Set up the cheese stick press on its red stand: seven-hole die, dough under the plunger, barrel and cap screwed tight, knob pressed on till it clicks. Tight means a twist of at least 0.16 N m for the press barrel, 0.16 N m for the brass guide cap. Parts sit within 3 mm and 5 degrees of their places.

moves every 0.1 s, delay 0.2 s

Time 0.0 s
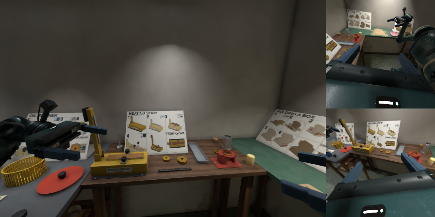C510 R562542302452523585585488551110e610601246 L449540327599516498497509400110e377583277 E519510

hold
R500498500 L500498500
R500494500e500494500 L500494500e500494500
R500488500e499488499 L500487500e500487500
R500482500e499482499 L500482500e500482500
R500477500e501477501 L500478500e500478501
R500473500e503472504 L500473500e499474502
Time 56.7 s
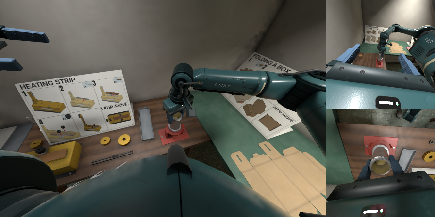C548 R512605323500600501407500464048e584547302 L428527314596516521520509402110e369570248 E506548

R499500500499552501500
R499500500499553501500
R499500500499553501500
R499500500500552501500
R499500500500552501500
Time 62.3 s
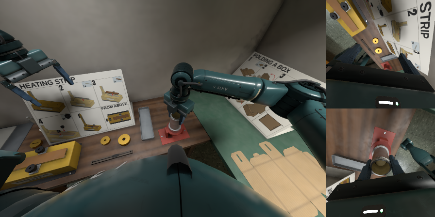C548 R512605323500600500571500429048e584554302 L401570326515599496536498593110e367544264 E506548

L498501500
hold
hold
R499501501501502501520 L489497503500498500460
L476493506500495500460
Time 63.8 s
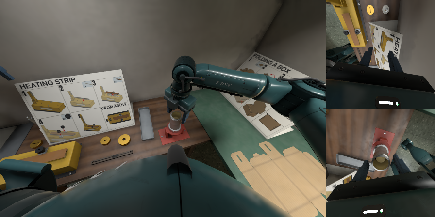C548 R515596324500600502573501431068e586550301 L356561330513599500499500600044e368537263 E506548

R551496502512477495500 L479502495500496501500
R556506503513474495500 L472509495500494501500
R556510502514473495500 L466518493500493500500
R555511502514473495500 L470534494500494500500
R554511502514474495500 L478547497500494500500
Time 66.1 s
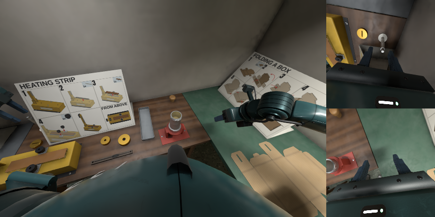C548 R567605325494588546599500513068e629550253 L336608329514599503480500598035e367544264 E506548

L501514501
L500508501
hold
hold
hold
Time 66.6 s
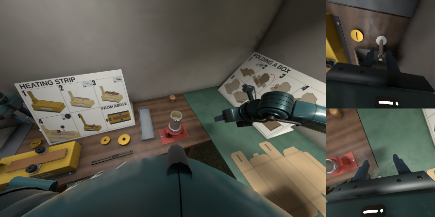C548 R567605325494588546599500513068e629550253 L337616330513599503479500598033e368545266 E506548

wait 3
L499499499
hold
L500500500
hold
L500500500500500500467
L500500500
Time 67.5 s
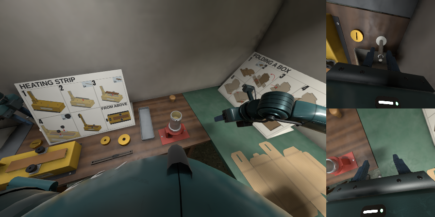C548 R567605325494588546599500513068e629550253 L336616330513599503479500598033e368545266 E506548

hold
hold
hold
hold
L500498500
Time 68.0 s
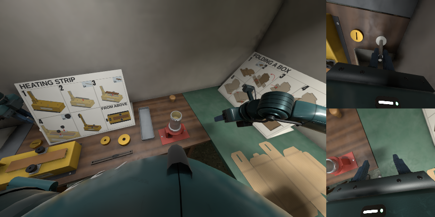C548 R567605325494588546599500513068e629550253 L336616330513599503479500598013e368545266 E506548

L500488498
L499476495
L498462494
L498452495500501500500
L498448495
L498447495500501501500
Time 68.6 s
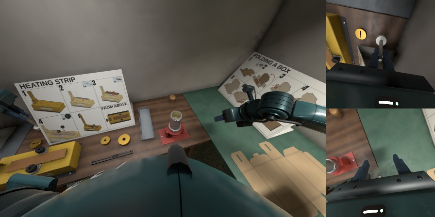C548 R567605325494588546599500513068e629550253 L336603328513599503479500598013e367543261 E506548

L498446495500501501500
L498447496499502501500
Re501500500 L500448497499502501500e504485511
R500500500 L505450498500503501500
L512462499500504501500
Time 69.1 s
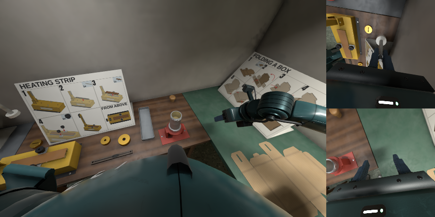C548 R567605325494588546599500513068e629550253 L335573326512599503482500598013e367537263 E506548

L519477502499506500500e502489500
L521484504499507500500e501487497
Re500496501 L527486504500507499500e500489494
L540493506500510499500e499496492
L550498509500513499500
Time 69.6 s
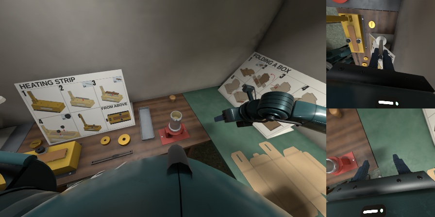C548 R567605325494588546599500513068e629549253 L343556326510599501492500600013e368531263 E506548

L554501510500514499500
L554502509500514499500
L554503508500515499500
L554503506500515499500
L554503505500515499500
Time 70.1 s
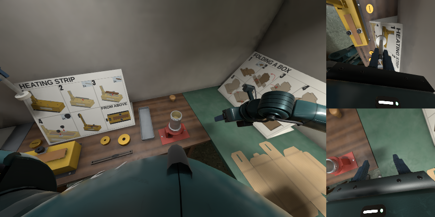C548 R567605325494588546599500513068e630549253 L371556331511599498516500599013e368531263 E506548

L555503503500515499500
L555504502500515499500e506488511
L554504501500516499500e507486512
L554504500500516499500e509485515
L554505499500516499500
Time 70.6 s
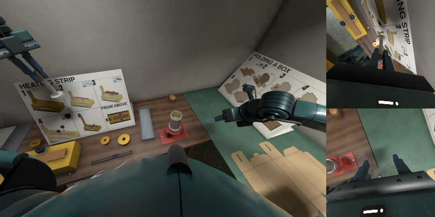C548 R567605325494588546599500513068e630549253 L401558332510599495544500590013e371526268 E506548

L555505498500517499500
L554505498500518499500
L555505497500518499500
L554505496500518499500e522483525
L554505496500518499500e525483525
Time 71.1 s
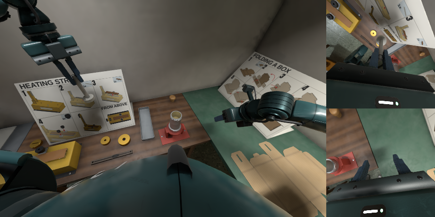C548 R567605325494588546599500513068e629549254 L430561331508599491570501571013e379518280 E506548

L554505496500518499500e528486527
L555506496500518499500e532487528
L555505496501518499500
L555505495500518499500
L554505495500518499500
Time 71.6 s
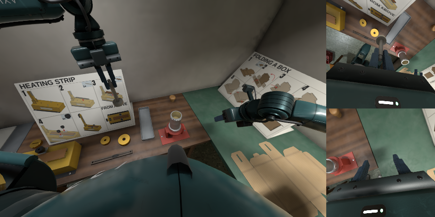C548 R567605325494588546599500513068e629549253 L460564328505599488590501543013e395509295 E506548

L554506496500517499500
L553507496500516499500
L550508497500514499500
L544509498500511500500
L532509499500506500500e531500509
